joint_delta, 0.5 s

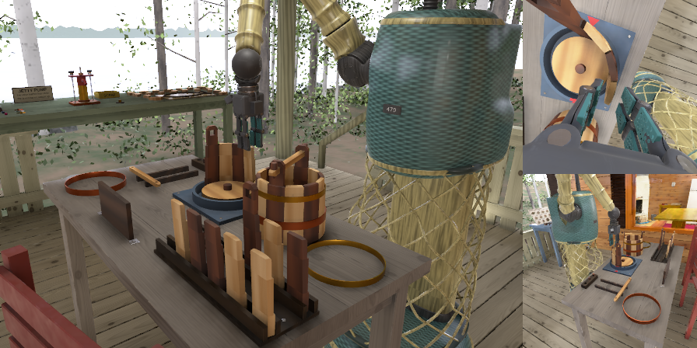R joints 153 25 7 132 -49 -35 132, 533 -269 955, -4 0 -100, -100 4 4, 34. Torso joints 623. Base. Camera 1326 688 1271, -63 -71 -32, -75 66 1

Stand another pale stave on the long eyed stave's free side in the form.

R498499556441550430481500 B500500500
